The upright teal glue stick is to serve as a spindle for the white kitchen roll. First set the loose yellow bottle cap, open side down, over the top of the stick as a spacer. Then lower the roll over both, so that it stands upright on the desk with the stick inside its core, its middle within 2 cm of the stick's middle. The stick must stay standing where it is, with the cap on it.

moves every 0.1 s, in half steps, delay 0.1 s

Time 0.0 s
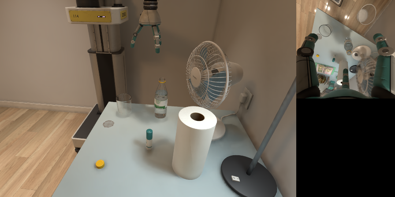C531 R503548445500600501599500488142t500418647i571541647m429541647e487487463

hold
R500500500498500499500t500504500i497498500m503498500
R500500500497502498500t500507500i494496500m506497500
R499500502493508493500t500510500i492495500m508495500
R497498500488514486500t500510500i491495500m509495500
R492494497479518481500t500508500i491495500m509495500
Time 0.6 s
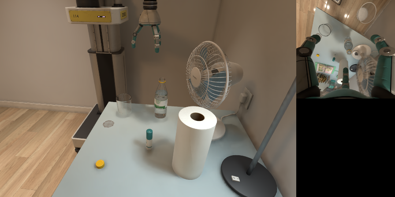C531 R503548445503600497599496484129t500428647i563536647m437536647e484487466

R491490491476522478500t500506500i491495500m509495500
R487486484476524478500t500505500i491495500m509495500
R486484475476524478500t500506500i491495500m509495500
R481480465476526478500t500507500i491495500m509495500
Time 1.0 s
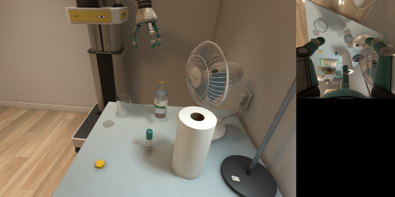C531 R502546442516597480593479471106t500436647i552530647m448530647e475487474

R478478455476526478500t500508500i491495500m509494500
R471476443478528479500t500508500i490494500m510494500
R467474433479530481500t500508500i490494500m510494500
R462474422481532482500t500508500i491495500m509495500
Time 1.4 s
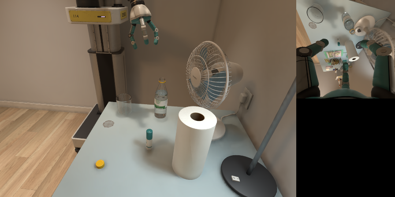C531 R497542432524589462582461459082t500446647i540523647m460523647e467487474

R458476414483532483500t500508500i496498500m504498500
R453476406483534486500t500508500i497498500m503498500
R451478402485536487500
R450480401488536489500t500505500
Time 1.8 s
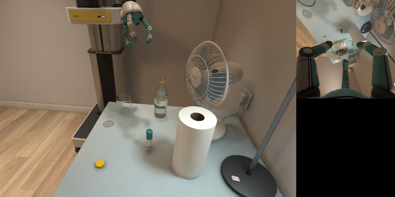C531 R488537414523581446566447447066t500456647i534520647m466520647e461487466

R449482398489538488500t500502499i497499499m503499499
R448484397491538489500t500506499i492496498m508496498
R448486397492538490500t500503500i500500499m500500499
R449488398492538490500i502501500m498501500
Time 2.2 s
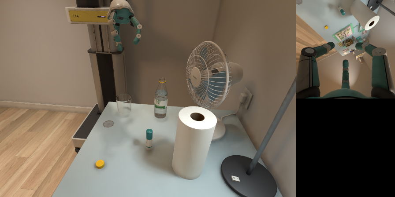C531 R478534393514576436546438436055t500462646i529517646m471517646e458487452

R449488398492540490500
R451490400494540491500
R452492398495540489500
R455492400495538489500
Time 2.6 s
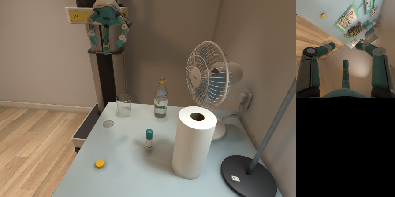C531 R467532372501573432523433429059t500462647i532519646m468519646e457487434

R461492406494534491500
R470494425496528492500
R477496442496520495500
R486498464498512496500
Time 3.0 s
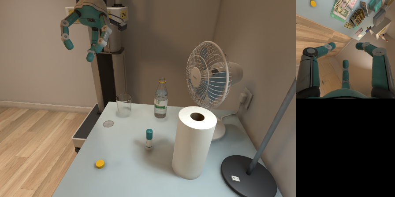C531 R460531355490571430502430428059t500462647i532519646m468519646e457487419

R492498480498508499500
hold
hold
hold
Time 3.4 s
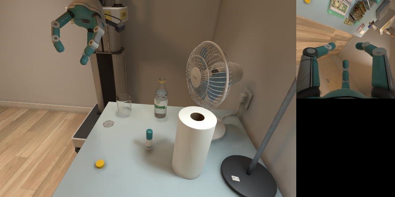C531 R458530351487571431498430429059t500462647i532519646m468519646e458487417

R500502500
R500508500
R500516500e498516499
R500526500e498524499
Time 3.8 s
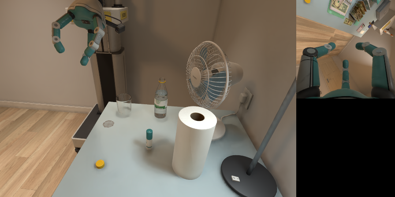C531 R458532351487571430498430429059t500462647i532519646m468519646e458488417

R500534500e498534499
R500542500e498542499
R500550500e500546497
R500558500e499548494
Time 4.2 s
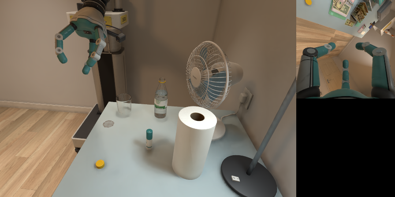C531 R458540351487571431498430429059t500462647i532519646m468519646e458496417

R498562499e499548492
R498560499e499548494
R500554500e498548499
R502554501e500548500
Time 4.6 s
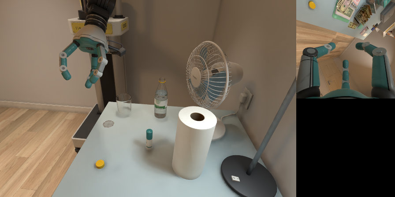C531 R458551351487572432498431428059t500462647i532519646m468519646e457506416

R502554501e500548500
R500554500e498548499
R500554500e498548499
R500554500e498548499
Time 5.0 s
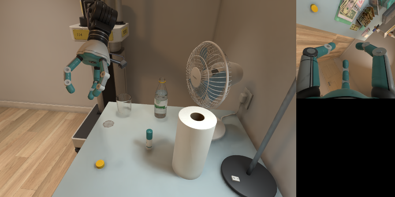C531 R458560351487572432498431428059t500462647i532519646m468519646e457516416

R500554500e498548499
R500556500e498548499
R500556500e498548499
R500556500e498548499
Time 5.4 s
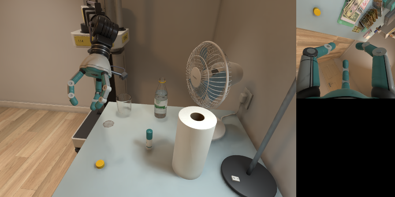C531 R458571351487572432498431428059t500462647i532519646m468519646e458526416

R499554502e498548499
R499554502e498548499
R500554500e498548499
R500556500e500548497
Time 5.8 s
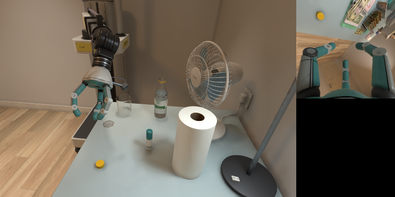C531 R458581351487572432498431428059t500462647i532519646m468519646e457536416

R500554500e498548499
R500554500e498548499
R500556500e500548497
R500554500e498548499
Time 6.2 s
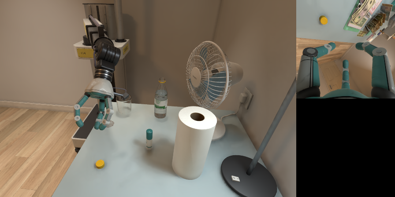C531 R458591351487572432498431428059t500462647i532519646m468519646e457546416

R500556500e498548499
R500554500e498548499
R500554500e498548499
R500548500e499548502
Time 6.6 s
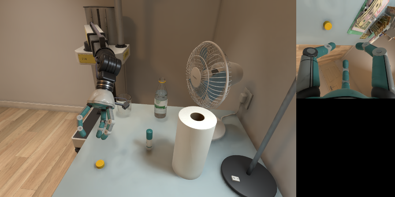C531 R458601351487572432498431428059t500462647i532519646m468519646e457556416

R500540500e499546504
R500530500e499534504
R500520500e499520502
hold
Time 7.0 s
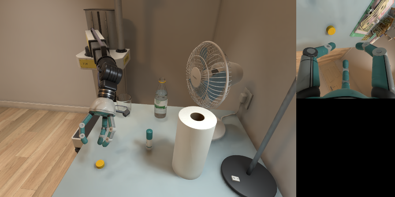C531 R458607351487571430498430429059t500462647i532519646m468519646e458564417

hold
hold
hold
R498504499503500500500t500501500
R498508499505502496500t500505500i497498501m503498501
